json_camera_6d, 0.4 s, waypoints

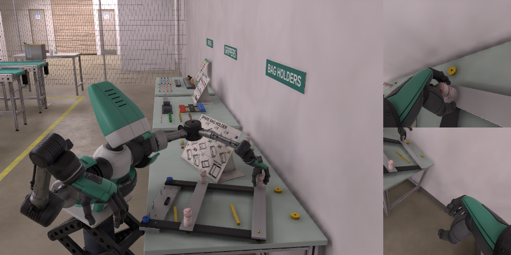R -214 226 841, 1 95 30, 99 -5 15, 45, tips 15 17 124, 21 76 125, 4 76 125, -13 77 122, -28 79 109. L 335 272 1673, 1 96 28, -87 15 -48, 44, tips 15 -17 124, 24 -77 126, 6 -76 125, -10 -40 66, -21 -40 59. Base. Camera 821, 0 -95 -30
{"right": {"position": [-0.214, 0.226, 0.841], "rotation": [-0.158, -0.296, 0.942, 0.987, -0.054, 0.148], "gripper": 0.045, "thumb": [0.015, 0.017, 0.124], "index": [0.021, 0.076, 0.125], "middle": [0.004, 0.076, 0.125], "ring": [-0.013, 0.077, 0.122], "little": [-0.028, 0.079, 0.109]}, "left": {"position": [0.335, 0.272, 1.673], "rotation": [0.501, 0.242, -0.831, -0.865, 0.148, -0.479], "gripper": 0.044, "thumb": [0.015, -0.017, 0.124], "index": [0.024, -0.077, 0.126], "middle": [0.006, -0.076, 0.125], "ring": [-0.010, -0.040, 0.066], "little": [-0.021, -0.040, 0.059]}, "base": [0.000, 0.000, 0.000]}

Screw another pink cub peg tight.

{"right": {"position": [-0.214, 0.226, 0.841], "rotation": [-0.158, -0.297, 0.942, 0.987, -0.054, 0.148], "gripper": 0.045, "thumb": [0.015, 0.017, 0.124], "index": [0.021, 0.077, 0.125], "middle": [0.004, 0.076, 0.125], "ring": [-0.013, 0.076, 0.122], "little": [-0.028, 0.079, 0.109]}, "left": {"position": [0.335, 0.272, 1.673], "rotation": [0.961, 0.073, -0.265, -0.275, 0.280, -0.920], "gripper": 0.044, "thumb": [0.015, -0.017, 0.124], "index": [0.024, -0.077, 0.126], "middle": [0.006, -0.076, 0.125], "ring": [-0.010, -0.040, 0.066], "little": [-0.021, -0.039, 0.060]}, "base": [0.000, 0.000, 0.000]}
